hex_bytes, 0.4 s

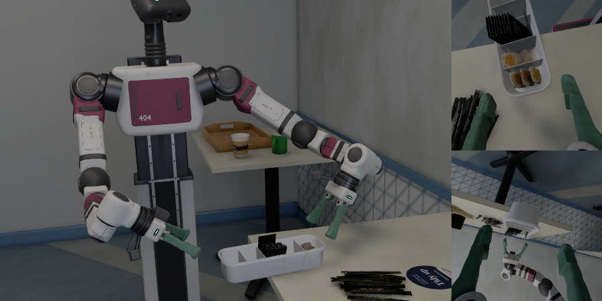R -115 530 1159, 78 57 24, -30 0 95, 100. L 234 542 1258, -52 84 -16, -29 0 96, 100. Camera 640, -1 25 97, 100 4 0

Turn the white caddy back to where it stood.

8008008008008008000008C77F390E800800800000
